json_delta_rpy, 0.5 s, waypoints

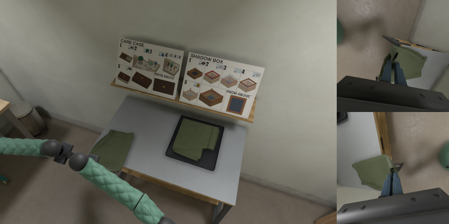R 686 -143 985, 31 -7 -95, -95 -6 -31, 4. L 708 43 979, 32 0 -95, 95 -2 32, 9. Base. Camera 314 -666 2101, 61 20 -77, 31 -95 1

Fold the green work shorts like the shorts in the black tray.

{"right": {"position": {"x": 90.8, "y": 1.8, "z": 14.9}, "rotation": {"roll": 2.3, "pitch": 12.5, "yaw": -1.2}, "grip": 0.06}, "left": {"position": {"x": 75.4, "y": 1.4, "z": 12.7}, "rotation": {"roll": 0.2, "pitch": 12.9, "yaw": 0.0}, "grip": 0.05}}
